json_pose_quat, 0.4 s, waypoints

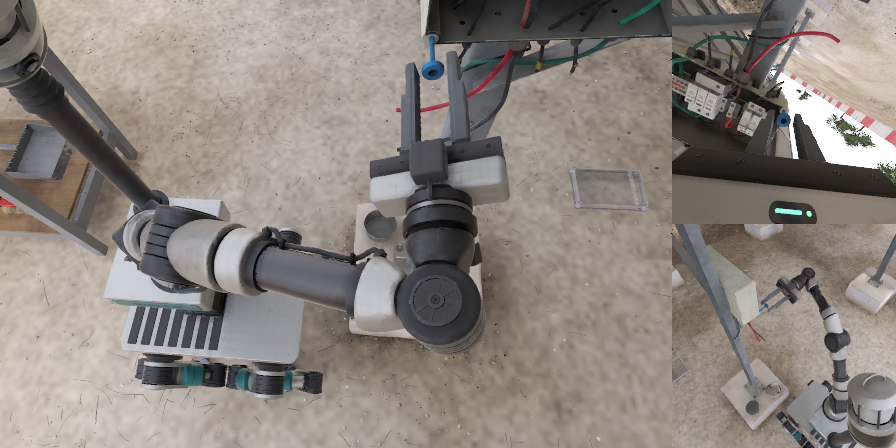R 527 59 1118, -2 100 0, -93 -2 -38, 35. Camera 465 -306 1498, -8 41 -91, 100 8 -5
{"arm": {"position": [0.527, 0.059, 1.118], "rotation": [0.584, -0.590, 0.388, 0.401], "gripper": 0.035}}

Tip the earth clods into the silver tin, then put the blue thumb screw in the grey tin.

{"arm": {"rotation": [0.278, -0.291, 0.646, 0.649]}}
